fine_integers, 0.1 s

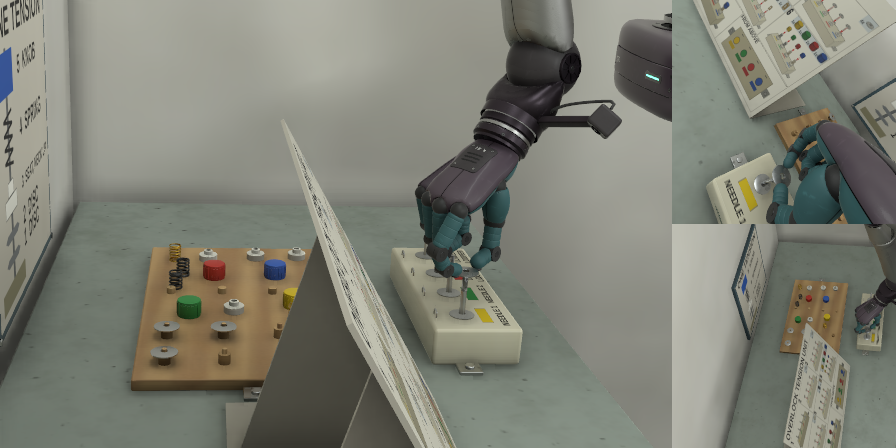R 334 119 72, 0 0 -100, 77 64 0, 10, tips 17 29 107, 18 63 108, 7 45 63, -10 43 56, -22 42 51. Base. Camera 511 1062 423, -4 -95 -30, -100 3 5
33367,11863,7169,13270,28449,22,1042,1741,2887,10671,1793,6347,10825,654,4511,6290,-991,4320,5573,-2197,4201,5080,0,0,0

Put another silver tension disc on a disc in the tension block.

33368,11846,6813,13270,28447,24,0,1738,3162,10456,1882,5797,10571,657,4436,6270,-1005,4259,5599,-2159,4203,5071,0,-7,0
